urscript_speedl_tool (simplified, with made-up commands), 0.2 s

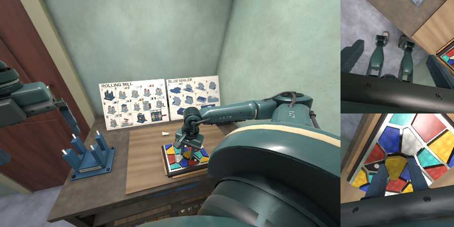R 80 458 334, 0 100 0, -89 0 46, 36. L -286 198 174, 0 100 0, 75 0 66, 110. Base. Head -41 35. Camera 534, 0 57 82, 100 0 0

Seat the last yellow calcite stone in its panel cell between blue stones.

right: speedl(in_tool([0.000, 0.000, 0.033, 0.00, 0.00, 0.00]), a=5)
right: rq_move(195)
left: speedl(in_tool([0.000, 0.000, 0.000, 0.00, 0.00, 0.00]), a=5)
left: rq_move(0)
set_base([0.000, 0.000, 0.00])
set_head([0.00, 0.00])
